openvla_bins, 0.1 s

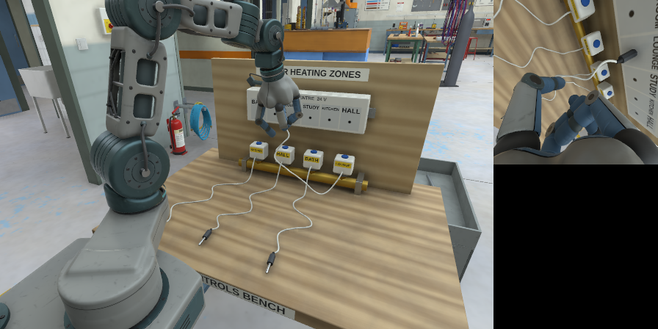R 111 -102 822, 27 75 60, 96 -17 -21, 16, tips 0 -39 158, -22 0 96, 0 -4 144, 16 0 126. Base. Camera 516, -3 -89 -45

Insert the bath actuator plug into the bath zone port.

126 135 122 114 109 118 3 128 128 128 128 128 128 128 128 128 128 128 128 128 128 128
